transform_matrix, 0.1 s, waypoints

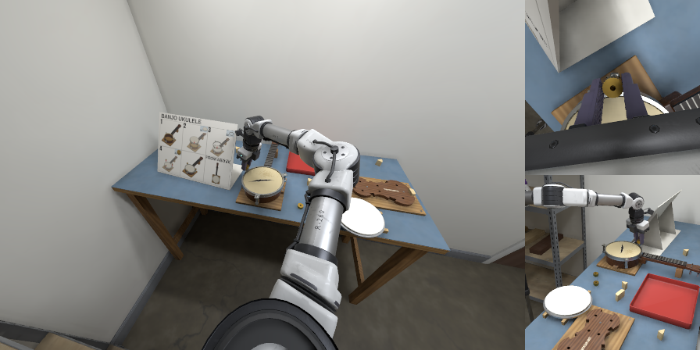R 884 143 93, 13 23 -96, 87 -49 0, 24. Base. Camera 253 8 599, 75 7 -66, 9 -100 0
matrix: 0.471 0.872 0.130 0.884 0.842 -0.489 0.229 0.143 0.263 0.002 -0.965 0.093; gripper: 0.024
base: 0.000 0.000 0.000

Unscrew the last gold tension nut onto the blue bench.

matrix: 0.472 0.873 0.126 0.883 0.842 -0.488 0.231 0.143 0.263 -0.003 -0.965 0.093; gripper: 0.000
